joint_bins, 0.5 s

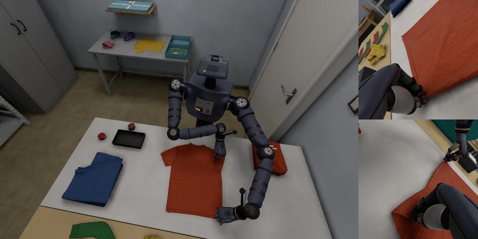R joints 64 -15 -94 106 29 -99 87, 304 215 833, 0 0 -100, 90 44 0, 0, tips 14 42 126, 22 52 126, 2 49 126, -13 46 122, -28 49 109. L joints 80 41 -90 48 124 -64 -78, 663 313 827, 6 2 -100, -31 95 0, 0, tips 15 -40 125, 21 -51 126, 4 -48 126, -13 -47 121, -28 -49 109. Torso joints 624. Base. Camera 918 142 1908, -58 -23 -78, -39 92 2

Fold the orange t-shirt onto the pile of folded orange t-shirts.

141 162 141 162 143 136 109 0 128 128 128 128 128 128 128 128 128 128 128 128 128 128 128 140 119 126 126 121 117 145 1 128 128 128 128 128 128 128 128 128 128 128 128 128 128 128 128 128 128 128
